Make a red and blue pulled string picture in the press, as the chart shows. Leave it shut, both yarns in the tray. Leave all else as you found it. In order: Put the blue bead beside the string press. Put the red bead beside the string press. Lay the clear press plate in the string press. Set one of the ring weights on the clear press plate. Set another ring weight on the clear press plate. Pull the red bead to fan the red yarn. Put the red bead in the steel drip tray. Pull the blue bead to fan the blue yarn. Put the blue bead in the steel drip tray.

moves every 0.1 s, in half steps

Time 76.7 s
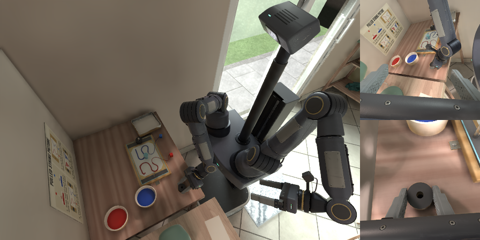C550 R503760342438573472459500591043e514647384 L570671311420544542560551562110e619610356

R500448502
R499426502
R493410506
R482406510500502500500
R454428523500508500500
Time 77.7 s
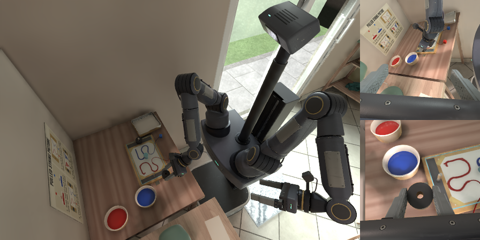C550 R479737352435573480471500596043e508630408 L570671311420544542560551562110e619610356

R415506541500514500500
R430510533500512502500
R459516520
R484520510
R499512504
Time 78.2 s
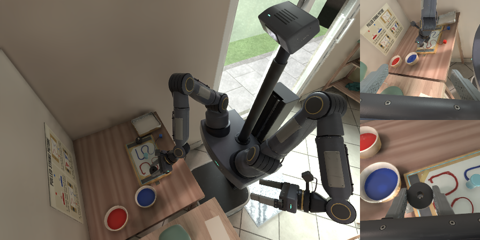C550 R464740359433573486479500598043e502633411 L570671311420544542560551562110e619610356

hold
R502498501
hold
hold
hold
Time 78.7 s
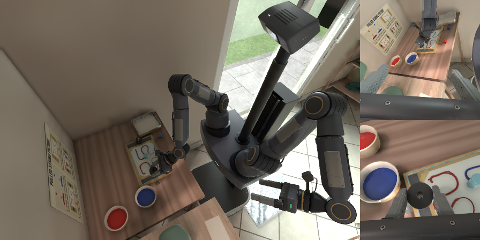C550 R464741359433573486479500598043e502633411 L570671311420544542560551562110e619610356

hold
R504496501
hold
hold
hold
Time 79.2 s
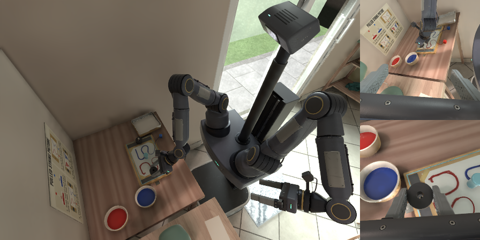C550 R464741358433573486479500598043e502633411 L570671311420544542560551562110e619610356

R501506504
R499514504
R499522504
R500528502
R503538503
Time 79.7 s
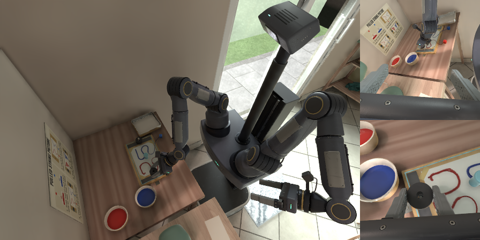C550 R464746359433573486479500598043e500636408 L570671311420544542560551562110e619610356

R503542503
R502534501
R502524501498500500523
R500512502
hold
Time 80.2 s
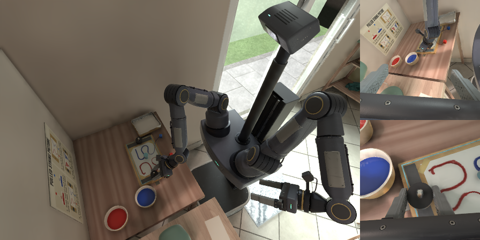C550 R464754359433573486479500598043e498643404 L570671311420544542560551562110e619610356

hold
hold
hold
hold
hold
R502490501
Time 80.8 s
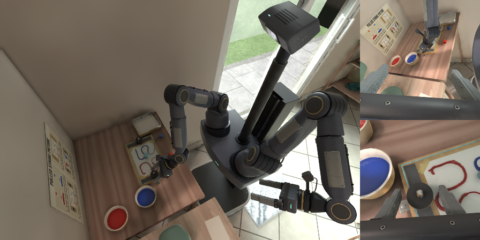C550 R464754359433573486479500598066e497643405 L570671311420544542560551562110e619610356

R502478501
R502458501
R503442503
R503434503
R500434502
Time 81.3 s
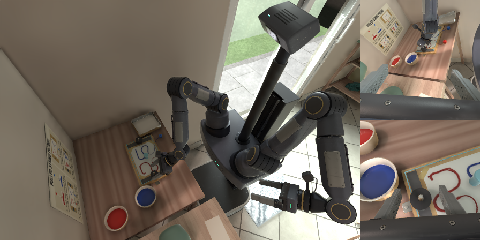C550 R464743359433573485479500598066e501635410 L570671311420544542560551562110e619610356

R500448500
R500466502
hold
R500494502
hold
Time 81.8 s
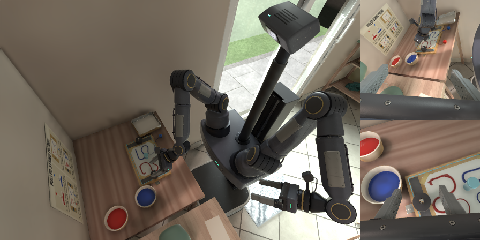C550 R464736359433573485479500598066e504630414 L570671311420544542560551562110e619610356

hold
B497499500
B490497500
B479494500
R505496505500500500500 B467491500
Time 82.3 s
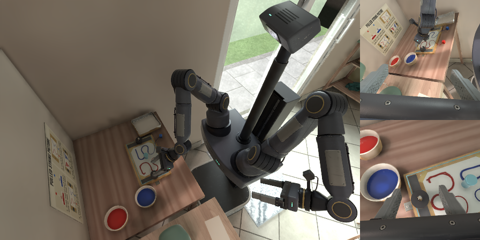C550 R467736361433573486479500598066e507630417 L572671313421544542560550562110e622610359

B457488500
B449486500
B442484500
R499500502 B436482500
B432481500
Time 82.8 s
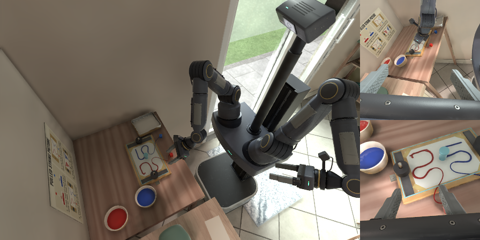C550 R489736379433573486479500598066e529630434 L594671331420544542560551562110e643610376

B432481500
B433481500
B437482500
B443484500
B449486500
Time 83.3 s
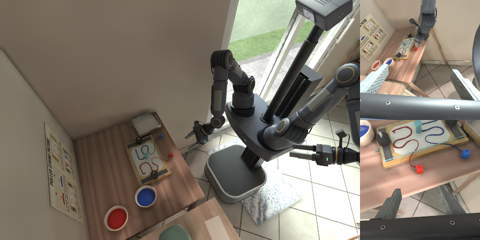C550 R515736401433573486479500598066e555630456 L621671353420544542560551562110e670610398

B459489500
B468491500
B480494500
B491497500
hold
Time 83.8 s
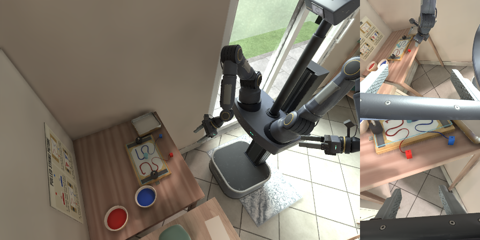C550 R527735411433573486479500598066e566630466 L633671363420544542560551562110e681610408

hold
hold
hold
hold
hold
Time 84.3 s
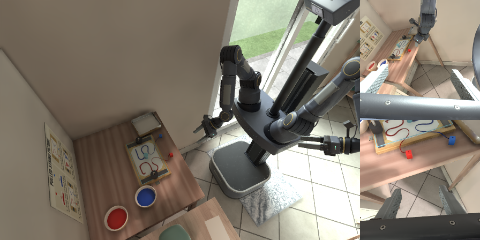C550 R526736410433573486479500598066e566630466 L632671362420544542560551562110e681610408

hold
R489500496500498500472
R473502490
R448504479499494502500
R425508468499490502500
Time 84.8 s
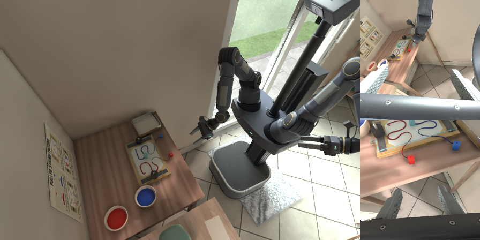C550 R519736407433572484476500597056e564632465 L632671362420544542560551562110e681610408

R407510462499488502500
R398510458499488502500
R402508459499488502500
R411506461499488502500
R436504474499490502500
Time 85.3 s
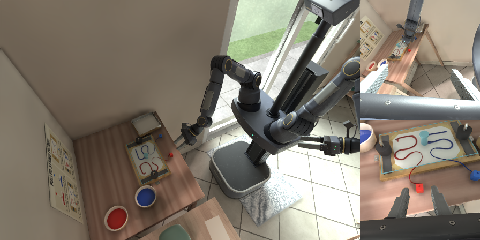C550 R495739397434571477467500594038e556642463 L632671362420544542560551562110e681610408

R459502483
R482498492
hold
hold
hold
R498510500
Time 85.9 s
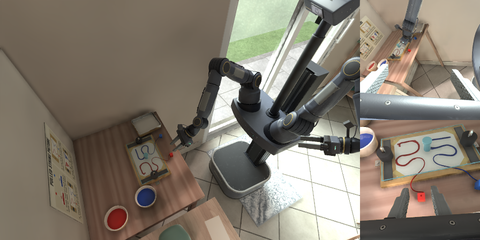C550 R491740395434571475465500594038e554645462 L632671362420544542560551562110e681610408

R491524498
R482546494
R475560491
R482568494
R491562498
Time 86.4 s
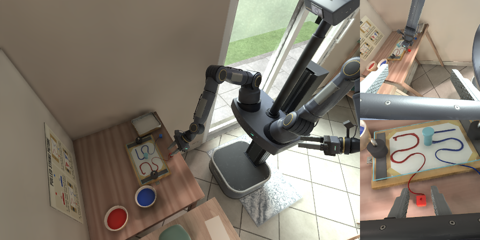C550 R487752393434571476465500594038e550655458 L632671362420544542560551562110e681610408

R498548500
R500534502
R500516502
hold
hold
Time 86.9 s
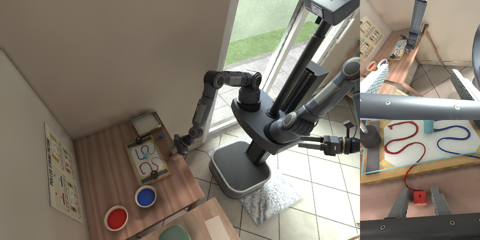C550 R486760393434571475465500594038e548661456 L632671362420544542560551562110e681610408

R502498501
R502498501500498500462
hold
hold
hold
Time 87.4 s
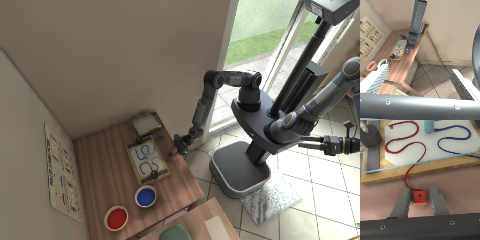C550 R486760393434571475465500594026e548661456 L632671362420544542560551562110e681610408

hold
hold
hold
hold
R507492504
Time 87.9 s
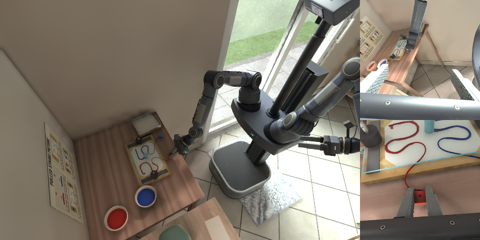C550 R486760393434571475465500594019e548661456 L632671362420544542560551562110e681610408

R514486509
R530480515
R542478521
R553478526
R559484531501502498500
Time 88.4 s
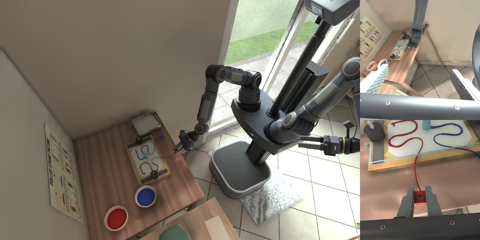C550 R496755398434571475464500593019e550654459 L632671362420544542560551562110e681610408

R561492531
R561496531501502498500
R563498530501500496500e514474507
R561500531503500495500
R563500532503502495500
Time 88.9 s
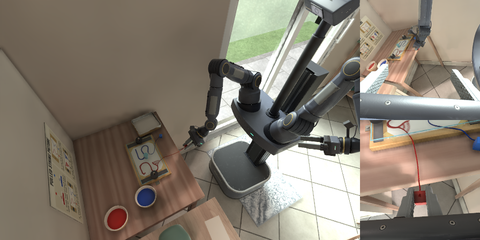C550 R512754405436574477465500594019e553646462 L632671362420544542560551562110e681610408

R563500532501502496500
R561498531501502496500
R561498531501500496500
R563498530501500496500
R561500531501500496500
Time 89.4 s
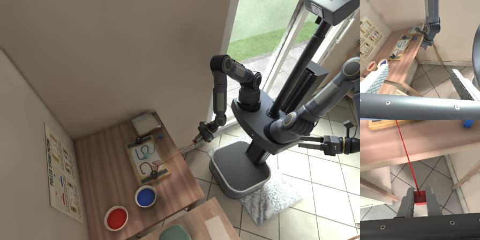C550 R527754413439576478466500594019e555642464 L632671362420544542560551562110e681610408

R563500530503502495500
R561498531
R561498531501502496500
R561500533501502496500
R563500530503502495500
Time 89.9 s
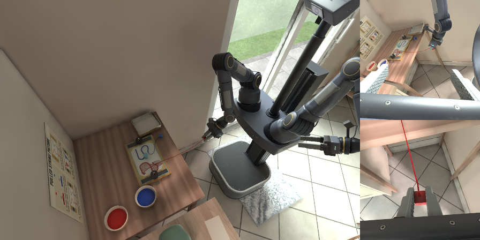C550 R543754420441578480468500595019e557640464 L632671362420544542560551562110e681610408

R563500530503500495500
R563500530501500496500
R561500531501500496500
R554498528501502496500
R542498523
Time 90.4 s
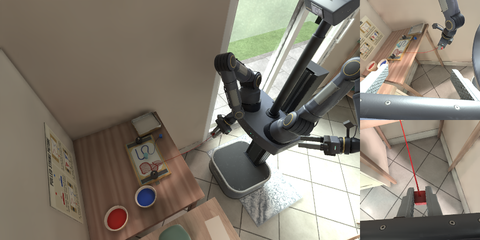C550 R557754427444581481468500595019e560638462 L632671362420544542560551562110e681610408

R530500515501502498500
R517500510
R507500504
hold
hold
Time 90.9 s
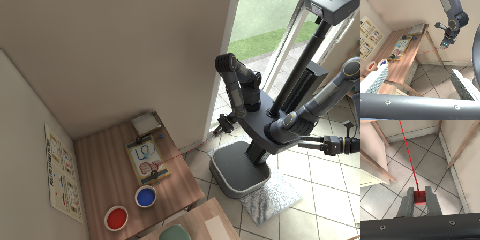C550 R560754429445581482469500595019e560638460 L632671362420544542560551562110e681610408

hold
hold
R500482502
R502462501499502502500
R502430501499506504500
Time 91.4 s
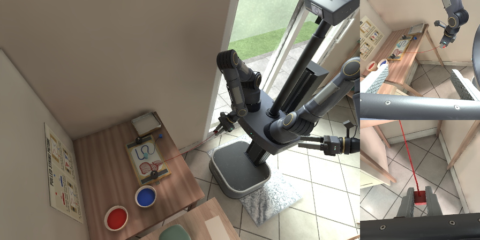C550 R561749429444581482470500595019e562635463 L632671362420544542560551562110e681610408

R500406502499510504500
R500390502497512507500
R500384502497512507500
R502382501497512507500
R502384501499512506500
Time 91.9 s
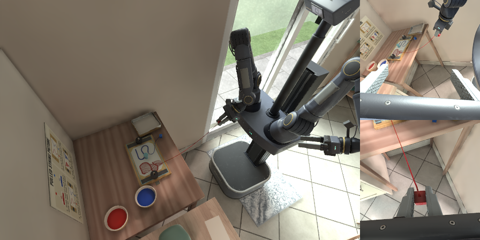C550 R561721429438577486479500598019e578617482 L632671362420544542560551562110e681610408

R500384502499512506500
R500384500499512506500
R500382502500512508500
R500382502500512508500
R500384502499512506500
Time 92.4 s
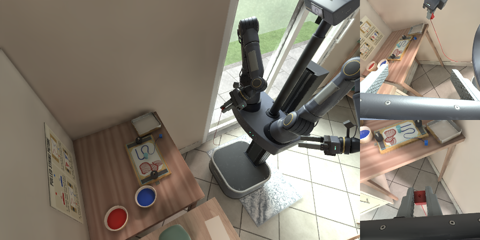C550 R561691429432573493489500599019e591611500 L632671363420544542560551562110e681610408

R498382500499512506500
R496384501500512508500
R494384501500512508500
R484388504500512508500
R475390506500512508500
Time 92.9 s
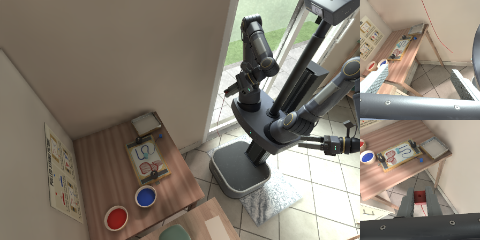C550 R559661429428569500499500600019e596610507 L632671363420544542560551562110e681610408

R463400509500512508500
R453406511500512508500
R443418511500510508500
R433430514500508508500
R422440516499506506500
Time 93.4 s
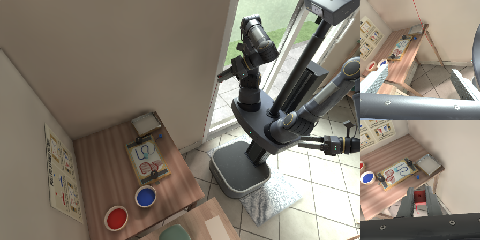C550 R545640432424565506508500600019e595610506 L632671362420544542560551562110e681610408

R412450519
R400460520501500504500
R392470521501498506500
R388482522499498506500
R388490522499498506500
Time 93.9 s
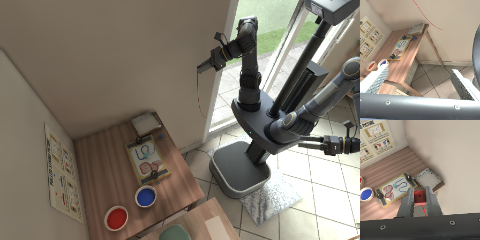C550 R519632437422563506508500600019e592611505 L632671362420544542560551562110e681610408

R386496523499498506500
R386500523499496506500
R389500524
R388498522501498506500
R388498522501498506500
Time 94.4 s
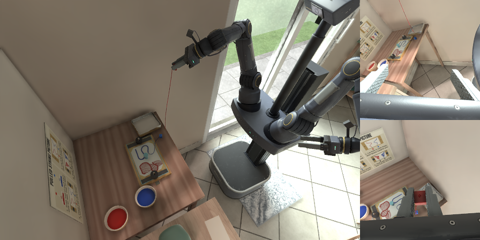C550 R489632442420559505506499600019e583614501 L632671363420544542560551562110e681610408

R390500522499498506500
R390500522499498506500
R396498520499498506500
R404498519
R413498516499498504500
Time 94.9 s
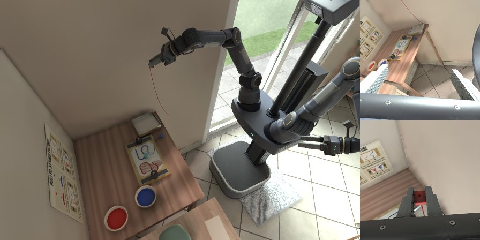C550 R462632447418557504505500600019e569621494 L632671363420544542560551562110e681610408

R427500513499496506500
R438502515499496506500
R449518512499498506500
R457542510499498506500
R466568506
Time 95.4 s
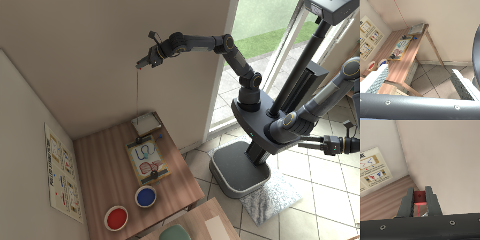C550 R447638450415552502502500600019e560629490 L632671362420544542560551562110e681610408

R477584507501498504500
R488582503
R497564503
R500538502
R502516501
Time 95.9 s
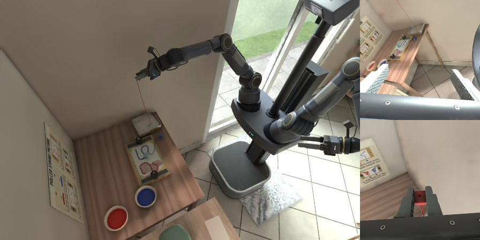C550 R444655450414551502502500600019e559630494 L632671363420544542560551562110e681610408

hold
R502498501
hold
hold
R502510501500500498500
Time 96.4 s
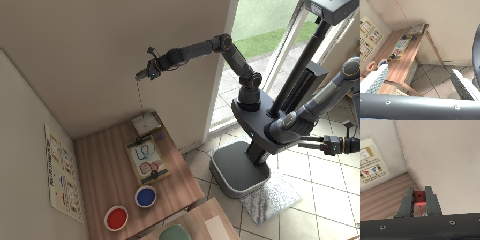C550 R444655450414552502502500600019e559630494 L632671363420544542560551562110e681610408

R502526501500498498500
R502552501499496496500
R500576502501494494500
R500596502500494490500
R500606502500494490500
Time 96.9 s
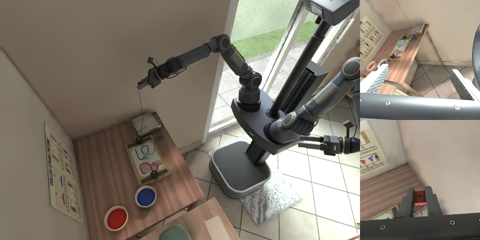C550 R444672451417556498498500600019e557632496 L632671363420544542560551562110e681610408

R502612501500492490500
R502614501500492490500
R502612500500492490500
R502610500502492489500
R502610501502492489500
